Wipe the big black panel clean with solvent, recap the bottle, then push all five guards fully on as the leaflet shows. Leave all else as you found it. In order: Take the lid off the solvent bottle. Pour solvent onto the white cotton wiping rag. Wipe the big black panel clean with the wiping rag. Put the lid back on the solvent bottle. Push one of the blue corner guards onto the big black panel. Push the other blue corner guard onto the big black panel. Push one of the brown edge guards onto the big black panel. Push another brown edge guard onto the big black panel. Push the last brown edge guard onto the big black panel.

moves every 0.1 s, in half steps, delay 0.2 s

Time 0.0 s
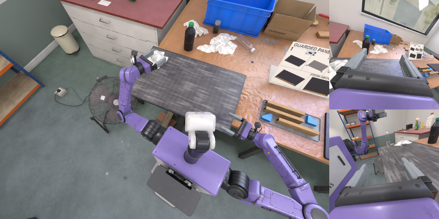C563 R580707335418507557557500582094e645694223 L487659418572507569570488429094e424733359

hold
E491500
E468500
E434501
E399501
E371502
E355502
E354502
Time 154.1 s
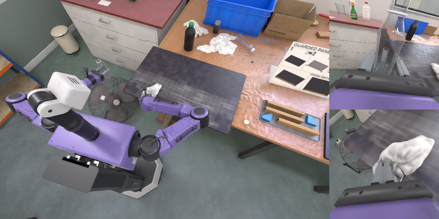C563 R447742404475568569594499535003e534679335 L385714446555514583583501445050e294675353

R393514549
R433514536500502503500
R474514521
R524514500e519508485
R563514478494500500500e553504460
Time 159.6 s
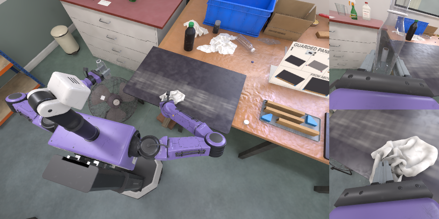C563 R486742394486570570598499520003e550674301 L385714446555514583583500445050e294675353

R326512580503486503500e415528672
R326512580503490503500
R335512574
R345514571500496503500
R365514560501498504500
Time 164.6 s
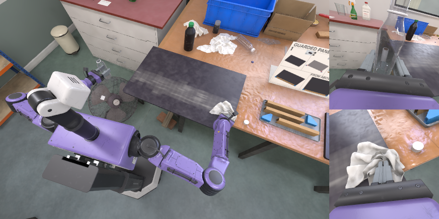C563 R597742359548566558578499437003e542675255 L385714446555514583583500445050e294675353

R339508576496462504500e513494526
R332508580497460506500e518494538
R329508580497460506500
R328510581496458504500
R329510580497460503500
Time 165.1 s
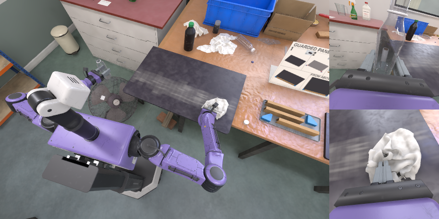C563 R564742375529568568592499461003e545674260 L385714446555514583583500445050e294675353

R329510580497460503500
R329510580497462503500
R329510580497464503500
R328510578497466503500
R328510578499470501500e502506639
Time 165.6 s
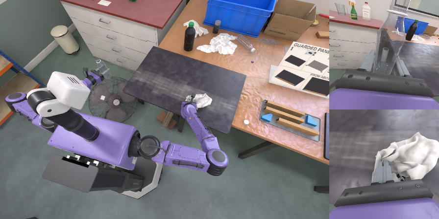C563 R532742390511568572599499485003e549674274 L385714446555514583583500445050e294675353

R328510578499472501500
R329510580499474501500
R329510580499476501500
R329510580501480501500
R328510578501484501500
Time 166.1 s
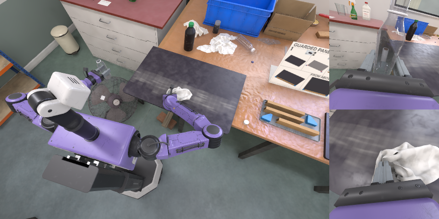C563 R497742407496568573600499506003e549675303 L385714446555514583583500445050e294675353

R328512578503488503500
R328512578501490501500
R331512578503492503500
R331512578503492503500
R337512573504488504500e380534588
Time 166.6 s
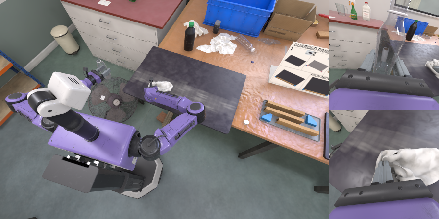C563 R458742425488566574599499516003e529677340 L385714446555514583583501445050e294675353

R345512568506484503500e381538571
R367512559506482503500
R393512552504484502500
R442512552503490503500
R488512552503496503500
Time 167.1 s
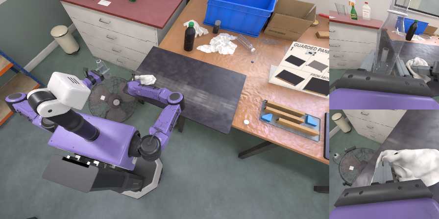C563 R428742439480562576597499526003e506683355 L385714446555514583583501445050e294675353

R538512530500504503500
R574514498497510500500
R609514466492516500500
R634512446487520498500
R655512432486522496500
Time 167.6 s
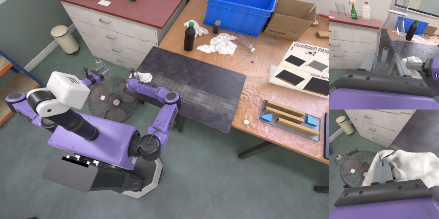C563 R431742444480560577597500525003e505684355 L385714446555514583583500445050e294675353

R665512426487520498500
R669512422490516498500
R672512419492514500500
R672512419493512498500
R674510420493514498500
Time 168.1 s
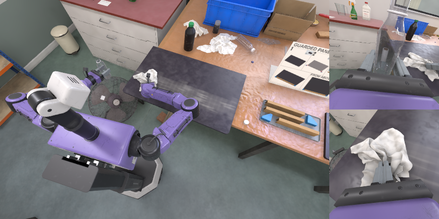C563 R466742428491565576599500512003e533678337 L385714446555514583583500445050e294675353

R674510420492516500500
R674510420493520501500
R674510420493522501500
R672510419494524500500
R672510419494526500500
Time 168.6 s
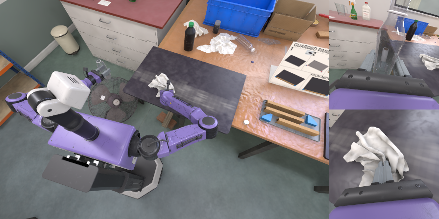C563 R498742413498567574600500502003e546675314 L385714446555514583583500445050e294675353

R674510420496530501500
R675510419497532500500
R675510419497536500500
R675508416497538500500
R675508416499538501500
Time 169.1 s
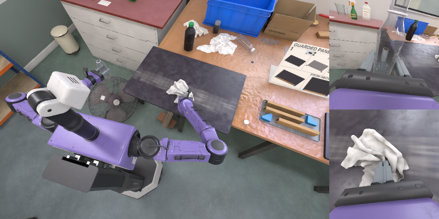C563 R537742395514567573598500481003e550674280 L385714446555514583583500445050e294675353

R678508416500540500500e482502424
R677508418501540499500e483498440
R675508416500542497500e487494455
R675508416500542497500
R668508417499544499500
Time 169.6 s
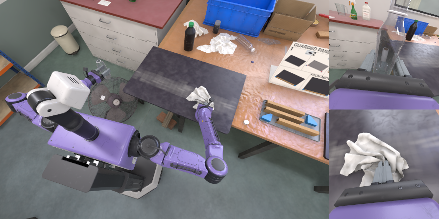C563 R573742378533566567590500456003e547674264 L385714446555514583583500445050e294675353

R659508423500544500500
R638508431500542500500
R615508442500536497500
R575508461499524499500
R542508478499514499500
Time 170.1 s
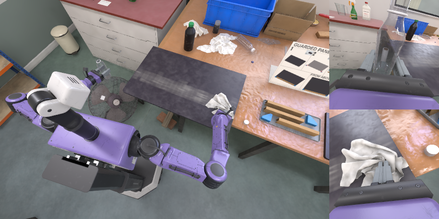C563 R603742364551565556574501432003e546674261 L385714446555514583583500445050e294675353

hold
R507508496
hold
hold
R515508519500504500500
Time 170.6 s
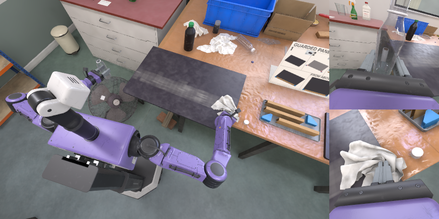C563 R608742361555564553570500429003e546674262 L385714446555514583583500445050e294675353

R519510539
R495510554500496500500
R455510555499486501500
R407510555497474503500
R375510562497466506500
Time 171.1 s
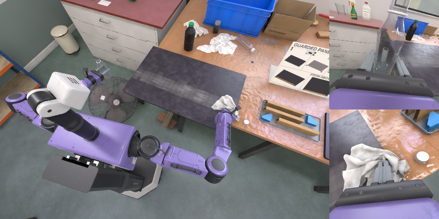C563 R607742368555564555571499430003e548674267 L385714446555514583583500445050e294675353

R351510571495460507500
R339510579494458505500
R331510581496458504500
R329510580496460504500
R329510580496462504500
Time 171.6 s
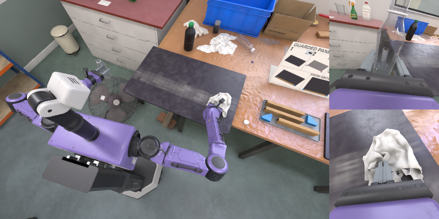C563 R577742383537566565587499451003e548674270 L385714446555514583583500445050e294675353

R329510580496464504500
R328510581496464504500
R328510581497466503500
R329510580497468503500e499502609
R328510578499470501500e492508619
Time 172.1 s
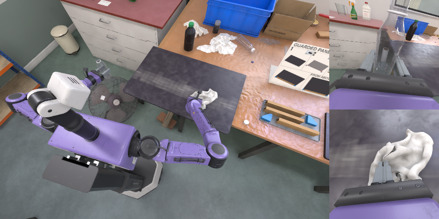C563 R542742400519567572597499475003e551673286 L385714446555514583583500445050e294675353

R328510578499472501500
R328510578500474503500
R329512580500476503500
R329512580501478501500
R329512580501482501500
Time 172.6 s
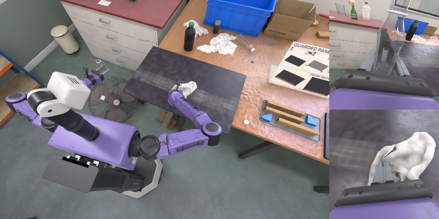C563 R506742417504566575600499495003e547674311 L385714446555514583583500445050e294675353

R328512578501484501500
R328512578500486503500e409526623
R329512577500486500500
R329512577501482501500
R329512577504478502500
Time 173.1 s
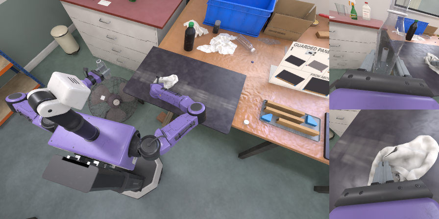C563 R471743433496565576600499506003e531677339 L385714446555514583583500445050e294675353

R335512574507476505500
R345512568508476503500
R367512559507480505500
R391514550506482503500
R440514550506490503500
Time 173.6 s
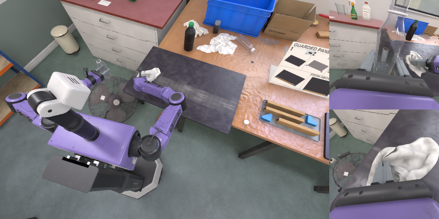C563 R438742448484560578598499521003e507682354 L385714446555514583583500445050e294675353

R488514549503498503500
R536514527500506503500
R574514498496512501500
R609514466492516500500
R636514444487520498500
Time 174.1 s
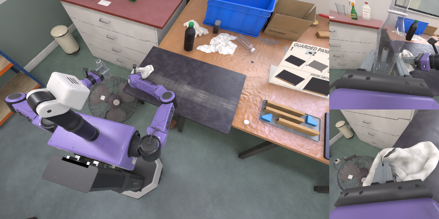C563 R434742455481557580597500523003e502684356 L385714446555514583583500445050e294675353

R655514432486522496500
R665514426486526496500
R671512423487526498500
R674512420489526499500
R675512419490522501500
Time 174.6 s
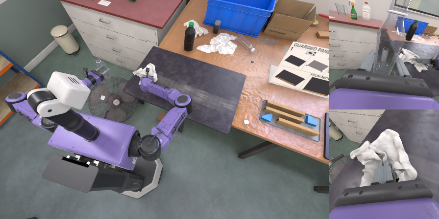C563 R464742442494562578600500508003e524679344 L385714446555514583583500445050e294675353

R675512419492518500500
R674512420492516500500e579492382
R674512420492518500500
R674512420493520501500
R675512419496522501500
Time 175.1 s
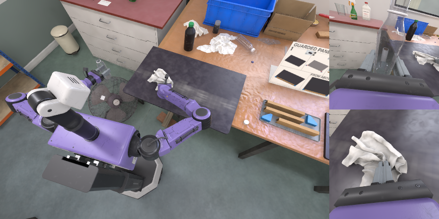C563 R500742426504565576600500495003e543676321 L385714446555514583583500445050e294675353

R675510419496526501500
R675510416496528501500
R674510418496530501500
R675510419497532500500
R675510419497534500500
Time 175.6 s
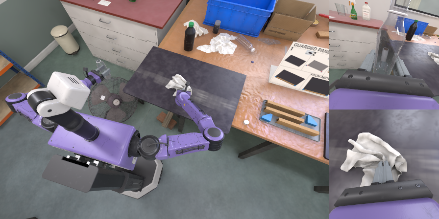C563 R535742409516566573598501479003e551674295 L385714446555514583583500445050e294675353

R677510418497536500500
R677510415499538499500
R677510415500540500500
R677510415500544500500
R675510416500546500500
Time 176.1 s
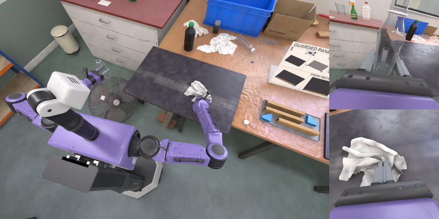C563 R571742392534565568590500456003e550674278 L385714446555514583583500445050e294675353

R668510417500544497500
R658510421502540496500
R638510431502534496500
R615510442502530496500
R575510461
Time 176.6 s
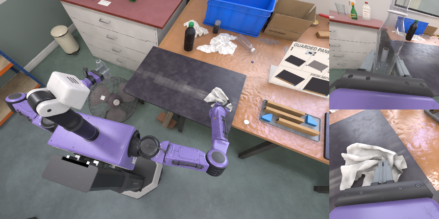C563 R604742377552563557574500432003e549674273 L385714446555514583583500445050e294675353

hold
hold
hold
hold
hold
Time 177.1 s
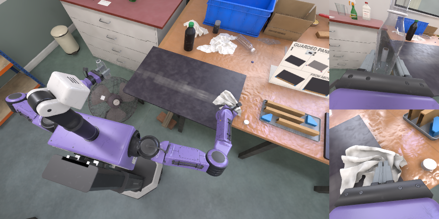C563 R612742372558562554568500427003e549674273 L385714446555514583583500445050e294675353

hold
R516510515500504500500
R518512535
R493512549500498500500
R454512553497488503500
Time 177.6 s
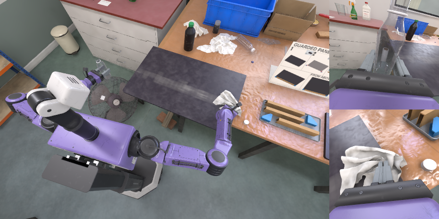C563 R614742374558561553568500426003e550674276 L385714446555514583583500445050e294675353

R408512557496478504500
R375512562495472507500
R352512572494468508500 L500500500
R339512579494466508500
R333512581494464505500 L503500503
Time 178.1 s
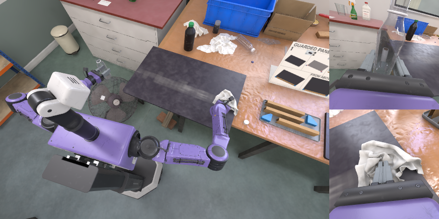C563 R596742386550563560577499437003e550674280 L385714446555514583583500445050e294675353

R329512580494462505500e502502544 Le503500500
R329512580496460504500e502504552
R329512580496460504500e500506562
R329512580497462503500
R328512578497466503500
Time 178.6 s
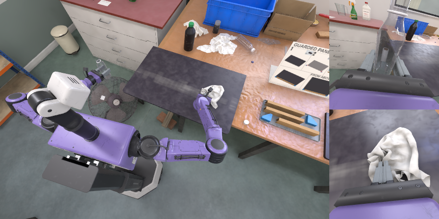C563 R561742404531565569592499460003e551674289 L385714446555514583583500445050e294675353

R328512581499470501500 L501502501
R326512580497472503500
R329512580497474503500
R328512578497476503500
R329512580499480501500
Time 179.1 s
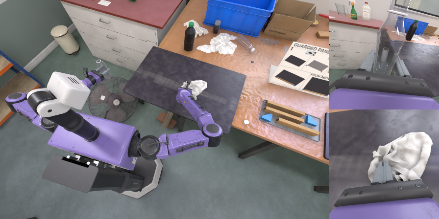C563 R529742419517565574598499479003e549674304 L385714446555514583583500445050e294675353

R328512578501482501500
R328512578501480501500e430524613
R328512578501478501500e418524609
R328512578501476501500e409524605
R328512578504476502500e401524596
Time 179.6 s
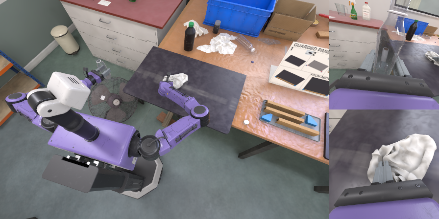C563 R490743437505564577600499494003e535676334 L385714446555514583583500445050e294675353

R328512578506474503500
R329512577506474503500
R337514573508474503500
R347514566508476503500
R366514557508480503500
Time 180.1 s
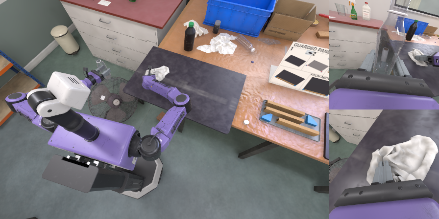C563 R455742454491560580599499512003e513681352 L385714446555514583583501445050e294675353

R391514550506484503500
R438514551504490502500
R486514550503496503500
R536514527500504503500
R575514496496512501500
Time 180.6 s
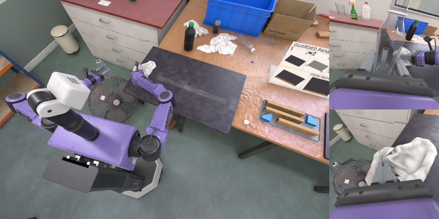C563 R435742465482555581597499522003e495685358 L385714446555514583583500445050e294675353

R609514466492518500500
R636514444490520498500
R655514432487522498500
R665514426486524499500
R674514423486526499500
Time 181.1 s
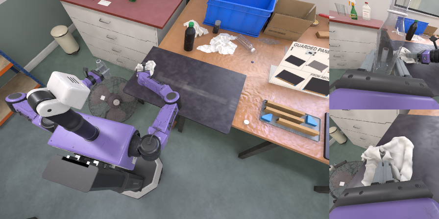C563 R456742459490557582599500512003e511682353 L385714446555514583583500445050e294675353

R674514420486528499500
R676514421486528499500
R675514419487526501500e586486411
R675512419490526501500e580488403
R675512419493526501500e571494397
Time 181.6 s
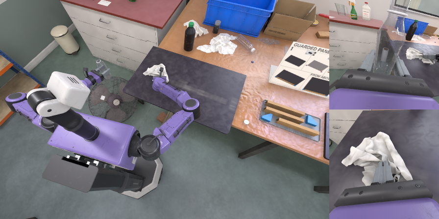C563 R491742443505563578600500494003e533677336 L385714446555514583583500445050e294675353

R675512419493526501500e562492395
R675512419496526501500
R674512418496526501500
R674512418497528500500
R677512418496530501500
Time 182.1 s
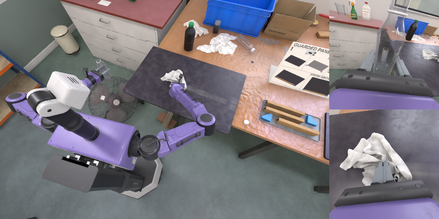C563 R526742426517564575597500477003e547675313 L385714446555514583583500445050e294675353

R677512418496532501500
R678512416496534501500
R677512418497534500500
R675512416499534499500
R677512415499536499500
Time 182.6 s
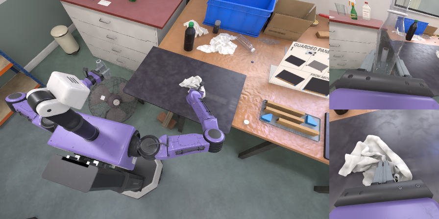C563 R562742410532564569591501457003e551674295 L385714446555514583583500445050e294675353

R677512415501536499500
R675512413503538497500
R670512416504538496500
R658512421503536494500
R638512431502532496500
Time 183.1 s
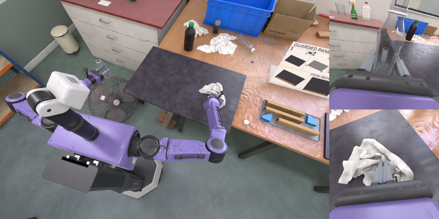C563 R597742393549562561578500437003e551674286 L385714446555514583583500445050e294675353

R613512443500528497500
R575512461
hold
hold
R509512495499504501500
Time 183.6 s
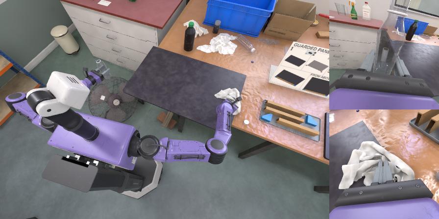C563 R617742383560559554567500425003e551674286 L385714446555514583583500445050e294675353

hold
hold
hold
hold
R517512519500504500500
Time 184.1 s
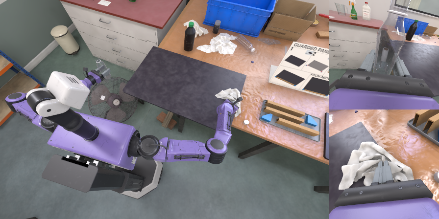C563 R617742383561559553566500425003e551674286 L385714446555514583583500445050e294675353

R522512542502504496500e498510551
R496512555501498499500e500510551
R455514557499488501500e499508525
R407514558497480506500
R375514565495472507500
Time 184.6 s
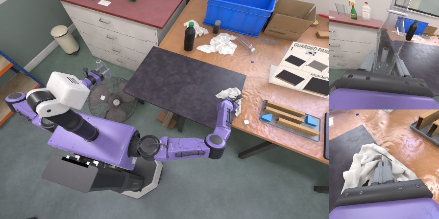C563 R617742389561557554567499425003e551675292 L385714446555514583583500445050e294675353

R351514574493468507500 L500500500
R341514580491466508500
R333512581491466508500 L503500503
R331512581493466507500 L503500503
R331512581494468505500
